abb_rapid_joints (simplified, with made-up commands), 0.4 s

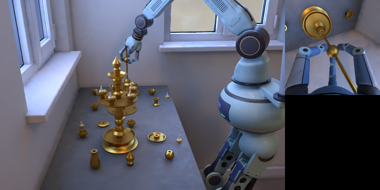R joints 34 34 96 1 16 4, 526 -377 206, 37 -31 -88, 69 -54 48, 30, tips 0 -22 145, 19 12 146, -22 13 146. Torso joints 308. Base. Camera 521 1183 648, -5 -92 -39, -100 5 -1
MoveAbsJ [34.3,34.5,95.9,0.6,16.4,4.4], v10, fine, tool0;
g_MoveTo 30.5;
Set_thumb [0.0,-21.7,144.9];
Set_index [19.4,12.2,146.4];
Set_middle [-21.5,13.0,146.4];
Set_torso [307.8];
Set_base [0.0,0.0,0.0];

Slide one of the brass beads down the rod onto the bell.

MoveAbsJ [33.9,42.0,96.8,-0.4,8.0,5.7], v200, fine, tool0;
g_MoveTo 15.5;
Set_thumb [-1.0,-14.9,142.1];
Set_index [10.1,6.9,142.2];
Set_middle [-8.3,3.6,139.6];
Set_base [-0.1,0.1,0.0];
